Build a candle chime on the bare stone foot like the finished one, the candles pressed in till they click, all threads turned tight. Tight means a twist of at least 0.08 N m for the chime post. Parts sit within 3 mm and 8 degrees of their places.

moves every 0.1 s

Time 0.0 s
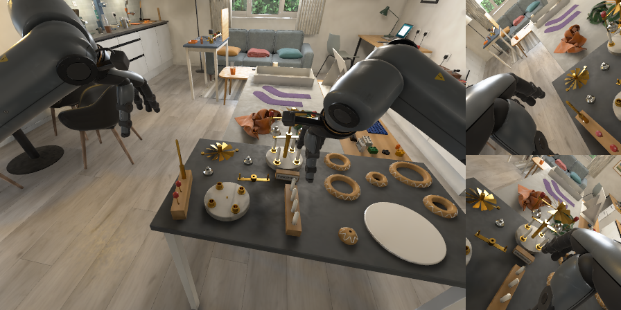C539 R545578343500600500517500599096t517487622i529606624m506607625r482607621e612560273 L448558357500600501481501402096t517513622i529394624m506393625r482393621e385558281

hold
R500498500 L500498500
R500495500e500495500 L500495500e500495500
R500490500e500490500 L500490500e500490500
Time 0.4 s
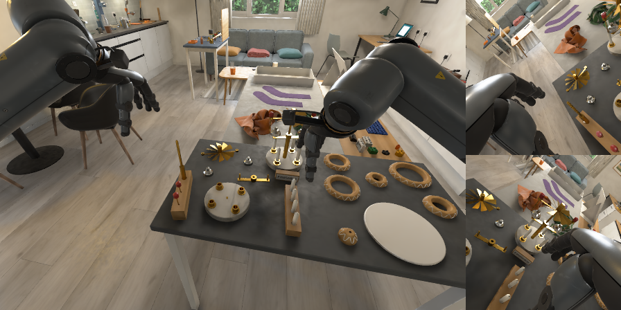C539 R544578343500600500517500599096t517487622i529606624m506607625r482607621e612561273 L448557357500600501481501402096t517513622i529394624m506393625r482393621e385558281

R500485499e500485500 L500485499e500485499
R500481499e500482500 L500481499e500482500
R500477500e500478500 L500477500e501479501
R500473500e500476501 L500474500e501476502
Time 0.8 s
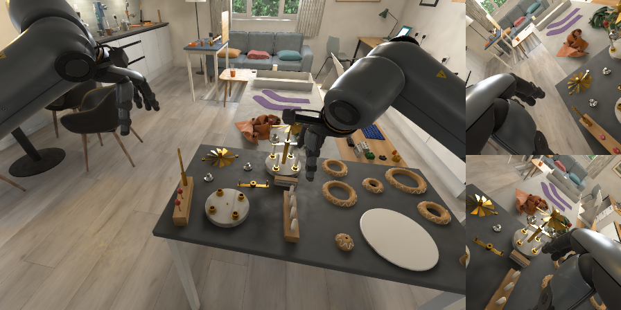C539 R544577343500600500517500599096t517487622i529606624m506607625r482607621e612561273 L448556357500600501481501402096t517513622i529394624m506393625r482393621e385559282

R500479500e500480500 L500479500e500480501
R500481500e500481500 L500481500e500481500
R500480500e500480500 L500480500e500480500
R500480500e500481500 L500480499e500480500
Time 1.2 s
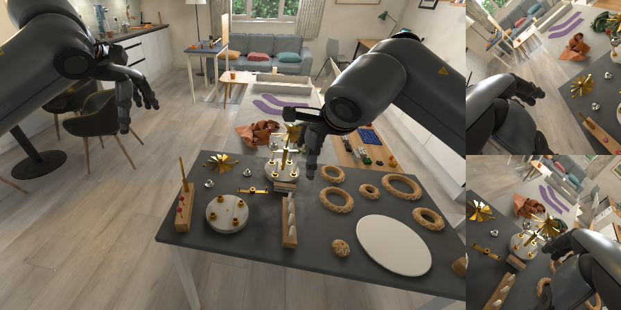C539 R544576343500600500517500599096t517487622i529606624m506607625r482607621e612560273 L448556357500600501481501402096t517513622i529394623m506393625r482393621e385558282

R500480500e500480500 L500480499e500480500
R500479499e500479500 L501479500e500479500
R500482499e501481499 L500481500e500481500
R500481500e500481500 L500481500e500481500
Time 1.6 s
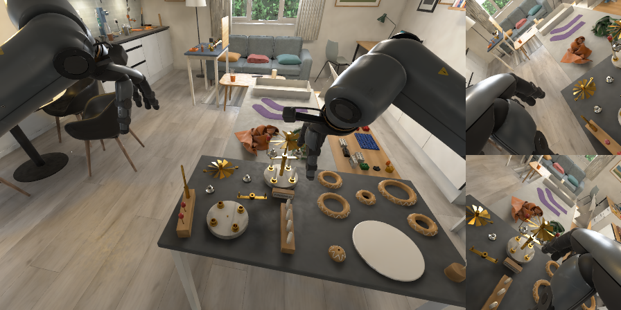C539 R544577342500600500517500599096t517487622i529606624m506607625r482607621e612560273 L448556357500600501482501402096t517513622i529394623m506393625r482393621e385558282

R500478500e500479500 L500479500e500479500
R500478500e500478500 L500478500e500478500
R500478500e500478500 L500478500e500478500
R500479500e500479500 L500479500e500478500
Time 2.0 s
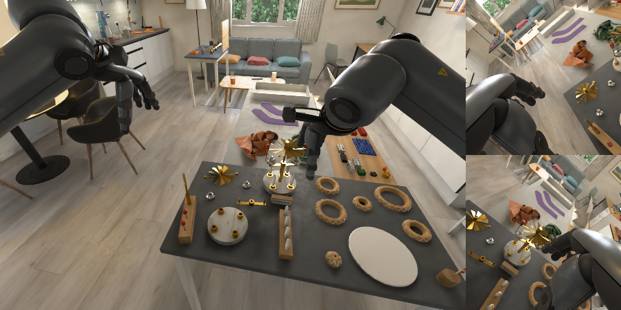C539 R544577343500600500517500599096t517487622i529606624m506607625r482607621e612561274 L448556357500600501481501402096t517513622i529394623m506393625r482393621e385558282

R500479500e500479500 L500479500e500479500
R500478500e500478500 L500478499e500479500
R500478500e500478500 L500478499e500478500
R500479499e501478499 L500479500e500478500
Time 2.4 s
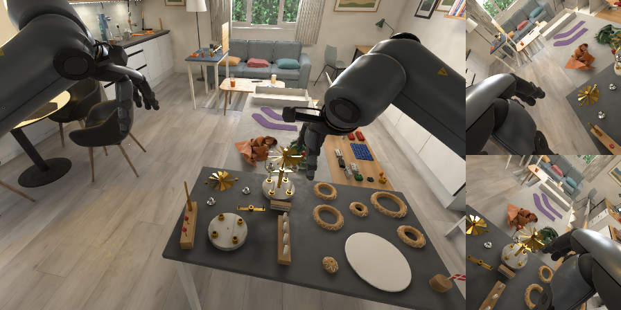C539 R544577343500600500517500599096t517487622i529606624m506607625r482607621e612561273 L448556357500600501482501402096t517513622i529394624m506393625r482393621e385558282

R500478499e500478499 L500478500e500478500
R501477500e500478500 L500477500e500477500
R500479500e500479500 L500479500e500478500
R500483500e501481499 L500483500e499481498
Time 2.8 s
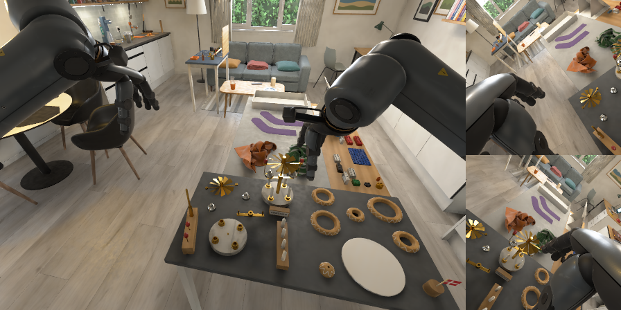C539 R544577343500600500517500599096t517487622i529606623m506607625r482607621e612561273 L448557357500600501481501402096t517513622i529394623m506393625r482393621e385558282

R500488500e501485499 L500488500e499485497
R500493500e501491499 L500493499e499491499
hold
hold
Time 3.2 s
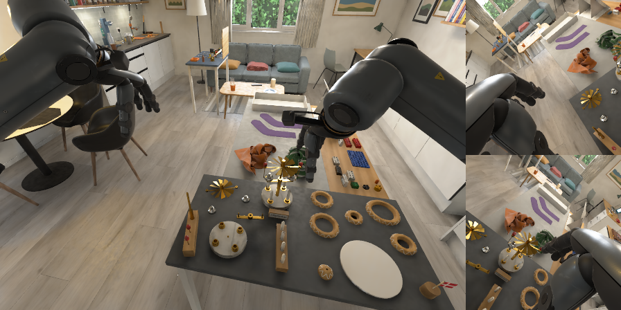C539 R544578343500600500517500599096t517487622i529606624m506607625r482607621e612560273 L448558357500600501481501402096t517513622i529394624m506393625r482393621e385557281

hold
B506500497
L500499500 B519500492
B534500486
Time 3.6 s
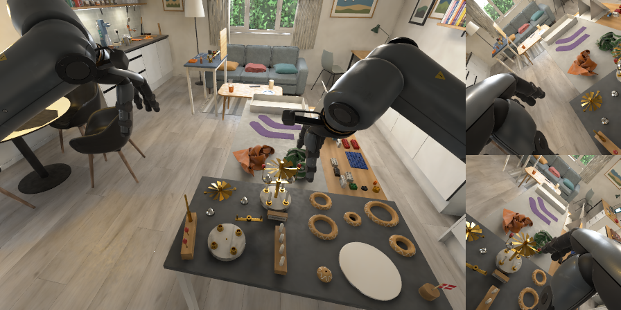C539 R545577343500600501517499599096t517487622i529606624m506607625r482607621e612560275 L448557357500600502481502402096t517513622i529394624m506393625r482393621e385558282

B545499481
B550499478
R503503506 B549499479
B541499484
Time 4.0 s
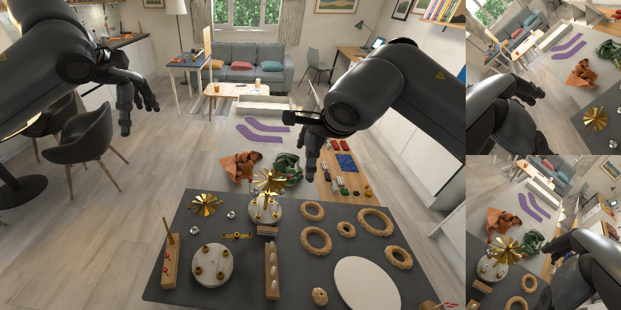C540 R545579342500600499517501598096t517487622i529606623m506607625r482607621e611559269 L448558357500600500481500402096t517513622i529394623m506393625r482393621e383557275

B528500489
B512500497
hold
hold
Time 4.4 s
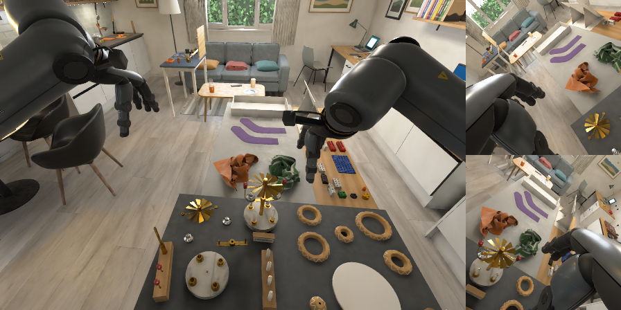C540 R544578341500600499517501599096t517487622i529606623m506607625r482607621e612559271 L448558356500600500481500402096t517513622i529394623m506393625r482393621e384557279

hold
hold
hold
hold
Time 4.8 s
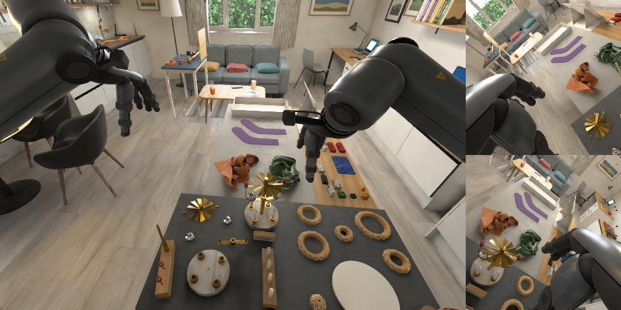C539 R545578342500600500517500599096t517487622i529606623m506607625r482607621e612560272 L448558357500600501481501402096t517513622i529394623m506393625r482393621e385557280

hold
hold
hold
hold
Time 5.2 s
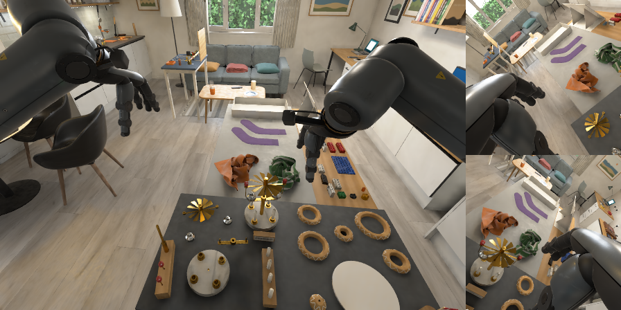C539 R545578343500600500517500599096t517487622i529606623m506607625r482607621e612560274 L448557357500600501481501402096t517513622i529394623m506393625r482393621e385557282

R501501502 Lr500501500
Lr502518501
Lr504547491
Lr505563462
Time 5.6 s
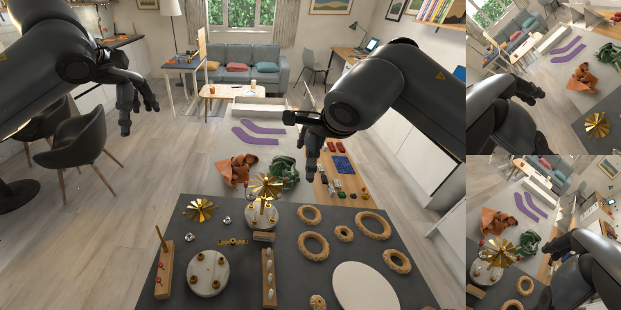C539 R545578342500600500517500599096t517487622i529606623m506607625r482607621e612560272 L448558357500600501481501402096t517513622i529394623m506393625r485425619e385557280

Lr503547446
hold
hold
Lr500500494
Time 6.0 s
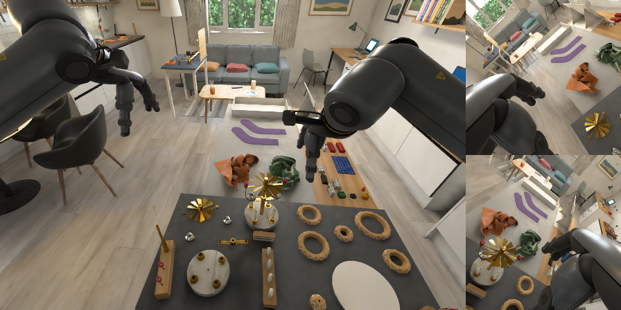C539 R545578343500600500517500599096t517487622i529606623m506607625r482607621e612560273 L448557357500600501481501402096t517513622i529394623m506393625r487460568e385557281

L502501501t500498501i500502501m500502500
L510508502500502500500t500493502i499507501m500508500
L520516503501505500500t500489502i499511501m500512500
L531527503501508500500t500490501i499512500m500512500
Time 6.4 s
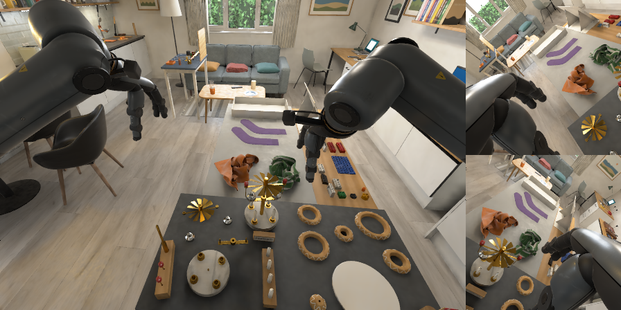C539 R545578343500600500517500599096t517487622i529606623m506607625r482607621e612560273 L454562358500600501477501403085t517505624i528403625m506402625r487460567e386559283

L538537503501510500500t500488500i499511500m500512500
L541543502501511499500t500490500i499512500m500512500
L540546500501511499500t500490500i499512500m500512500
L539546497501511499500t500488500i499512500m500512500
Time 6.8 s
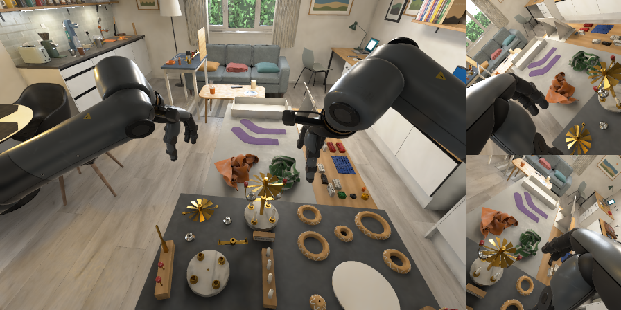C539 R545578342500600500517500599096t517487622i529606623m506607625r482607621e612560273 L471581358501600502461502408059t517493624i527418625m506417625r487460567e390568288

L538545495501511499500t500489500i499512500m500512500
L538546493501511499500t500490500i499511500m500512500
L538546492502511499500t500491500i500505500m500505500
L538546491501511499500t500492500i500504500m500505500
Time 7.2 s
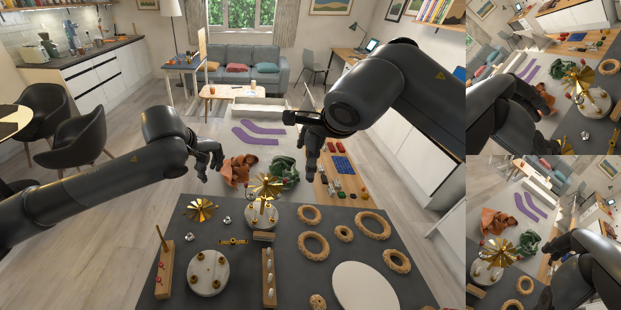C539 R545578343500600500517500599096t517487622i529606623m506607625r482607621e612560273 L488601356502600504446504416035t517480624i526429625m506428625r487460567e396579291

L536546489501510499500t500494499i500505499m500504499r500500499
L535547488501510499500t500500499i500502500m500502500r500501500
L535547486501511499500t500497500i500502500m500502500r500500501
L534546485501511499500t501487497i500505499m500506498r500500498
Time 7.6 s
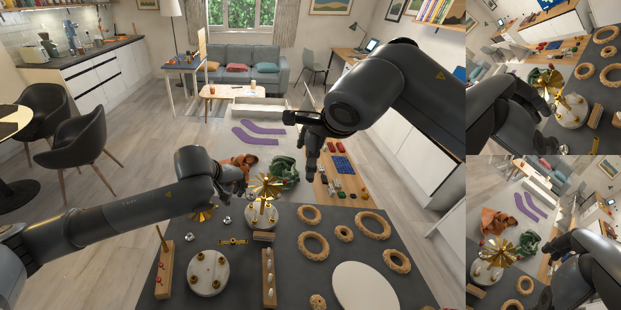C539 R545578342500600500517500599096t517487622i529606623m506607625r482607621e612560273 L504622350504600504434505425028t517476623i525432625m506431624r487460567e404590292

L534546483501510499500t500501500i500499500m500501500r500499500
L534546481501510499500t500502500m500498500
L533546480501511499500r500500501
L531547479501511499500e518519496
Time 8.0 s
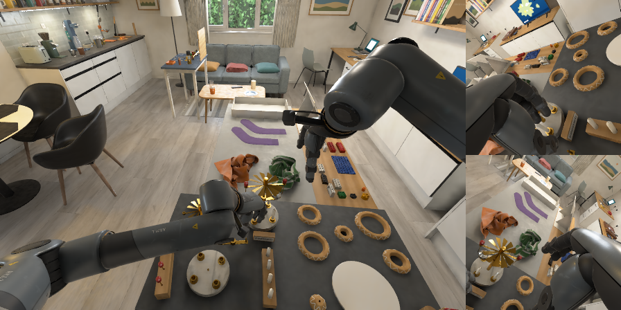C539 R545578343500600500517500599096t517487622i529606623m506607625r482607621e612560273 L518642342505600504423507437028t517476623i526431624m506431624r487460567e412600291

L530546478501510498500e518518495
L529544477501509498500
L527543476501509499500
L521535480500508499500
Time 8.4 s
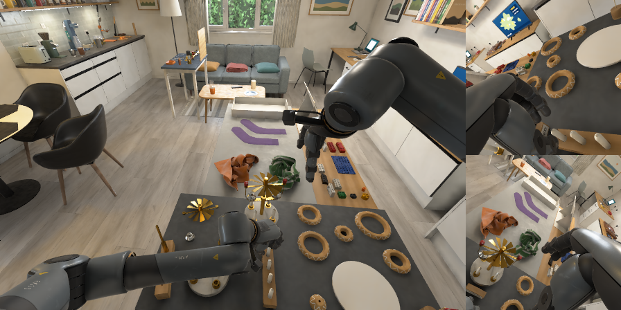C539 R545578342500600500517500599096t517487622i529606623m506607625r482607621e612560273 L531661332507600504415508448029t517476623i526431624m506431624r487460567e421608288

L513524486500505499500
L506513492
L502504497500501500500
hold
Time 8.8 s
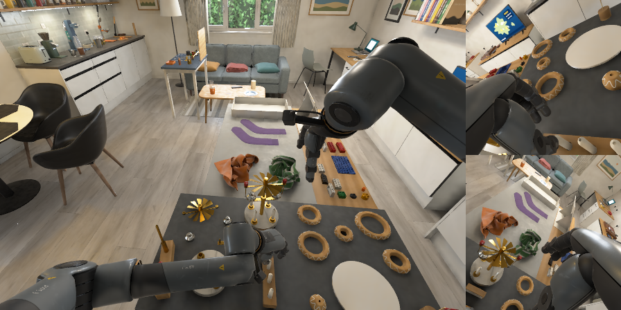C539 R545578343500600500517500599096t517487622i529606623m506607625r482607621e612560273 L534666330508600504413509451029t517476623i526431624m506430624r487460567e424611286

hold
L499509503
L498518505500499500500
L498522505
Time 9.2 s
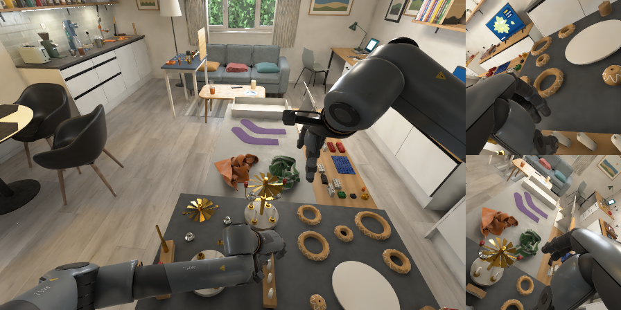C539 R545578343500600500517500599096t517487622i529606623m506607625r482607621e612560273 L533671331508600504413509451029t517476623i526431624m506430624r487460567e425612286

L499523504
L499523502
L500520500
L500511500
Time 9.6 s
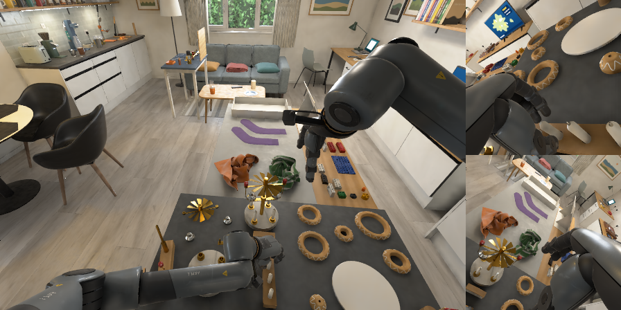C539 R545578342500600500517500599096t517487622i529606623m506607625r482607621e612560273 L533680332508600504414509451029t517476623i526431624m506431624r487460567e428614284

hold
L500500500
hold
Lt500498500i500502500m500502500
L500499499t500496500i500504500m500504500
L501499498i500504500
Lt500496500i500505500m500504500
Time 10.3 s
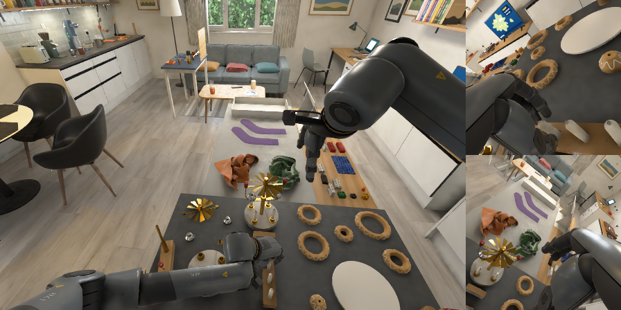C539 R545578343500600500517500599096t517487622i529606623m506607625r482607621e612560273 L533680332508600504414509451023t517473623i525434625m506434624r487460567e428615283

Li500505500m500504500
L500500500t500497500i500505500m500504500
Lt500497500i500505500m500504500
Li500505500m500504500
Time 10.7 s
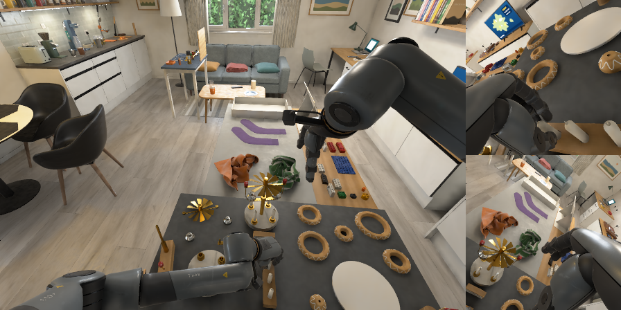C539 R545578343500600500517500599096t517487622i529606623m506607625r482607621e612560273 L533680331508600504414509451014t517470623i525440625m506438624r487460567e428615283

Lt500497500i500505500m500504500
Lt499497500i500505500m500504500
Lt499497500i500505500m500504500
Lt500497500i500505500m500504500
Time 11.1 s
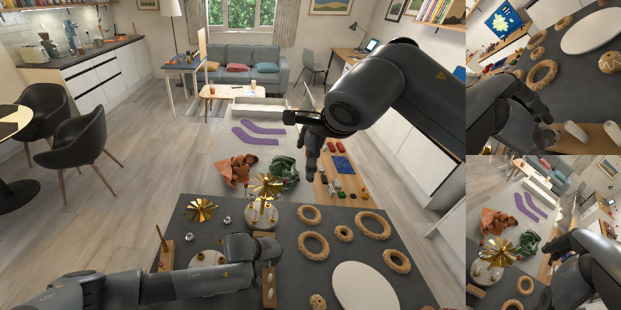C539 R545578343500600500517500599096t517487622i529606623m506607625r482607621e612560273 L533680331508600504414509451007t517467623i524445625m506443624r487460567e428615283

Lt501500500i500501500m500501500
Lt502487496i500506497m500505497r500500499
Lt503474490i499512494m500511494r500500497
Lt504466483i499517491m500515491
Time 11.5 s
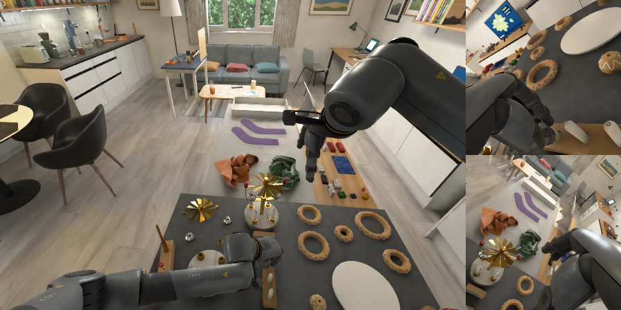C539 R545578343500600500517500599096t517487622i529606623m506607625r482607621e612560273 L533680331508600504414509451002t517464623i524448624m506444624r487460566e428615283

L500498500t504469485i499515493r500500497
L500488500t504469485i499515493m500517491r500500497
L499478500r500500497
L496475500500500501500r500500497
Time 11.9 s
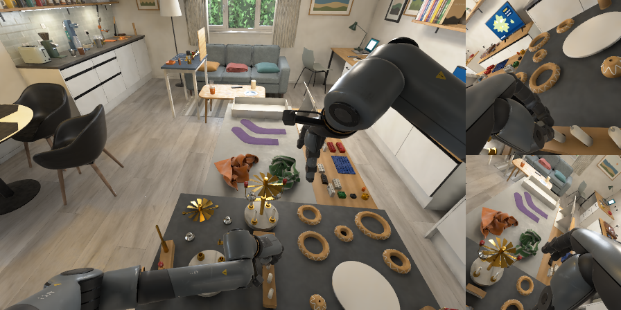C539 R545578343500600500517500599096t517487622i529606623m506607625r482607621e612560273 L533675332508600504414509451000t517462622i524449623m506443624r487460562e426614284

L491477501500499501500m500518490r500500497
L477482504500497500500
L462488505500495500500i499511495m500519489r500499498e467487494
L450493506500494500500
